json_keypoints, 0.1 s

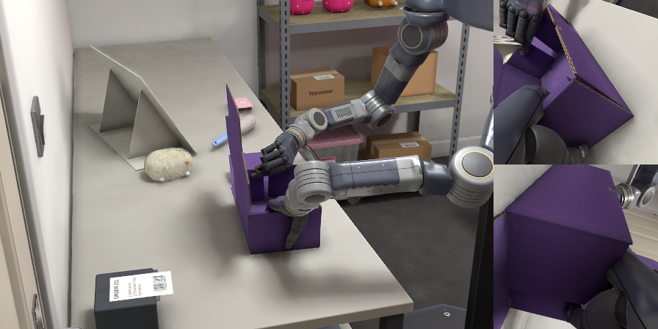R 588 -106 82, 94 -1 -33, 7 98 18, 0, tips 15 39 124, 17 50 124, 7 45 63, -10 43 56, -22 42 51. L 592 128 25, 16 -9 -98, 16 99 -6, 5, tips 14 -37 123, 21 -56 124, 4 -57 125, -13 -57 121, -28 -66 109. Base. Camera 1058 1324 792, -27 -87 -41, -95 31 -3
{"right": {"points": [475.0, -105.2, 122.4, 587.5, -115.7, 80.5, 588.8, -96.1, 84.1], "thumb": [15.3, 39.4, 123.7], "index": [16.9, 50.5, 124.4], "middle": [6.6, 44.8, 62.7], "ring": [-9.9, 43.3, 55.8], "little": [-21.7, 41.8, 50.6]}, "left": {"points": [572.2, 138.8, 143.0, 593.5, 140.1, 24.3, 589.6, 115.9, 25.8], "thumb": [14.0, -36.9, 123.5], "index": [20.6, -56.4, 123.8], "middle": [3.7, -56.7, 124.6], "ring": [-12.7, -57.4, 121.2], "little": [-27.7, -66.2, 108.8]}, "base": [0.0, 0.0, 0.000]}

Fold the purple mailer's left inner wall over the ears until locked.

{"right": {"points": [476.2, -102.6, 115.2, 589.2, -112.9, 75.0, 590.4, -93.2, 78.4], "thumb": [26.3, 71.4, 107.6], "index": [23.8, 20.5, 106.3], "middle": [6.6, 44.8, 62.6], "ring": [-10.0, 43.5, 55.7], "little": [-21.4, 41.8, 50.6]}, "left": {"points": [570.8, 136.2, 120.9, 591.3, 134.9, 2.3, 588.0, 115.2, 3.6], "thumb": [16.0, -47.9, 120.5], "index": [20.6, -55.4, 123.8], "middle": [3.7, -54.7, 123.6], "ring": [-12.7, -56.5, 121.3], "little": [-27.6, -66.4, 108.7]}, "base": [0.0, -0.1, 0.000]}
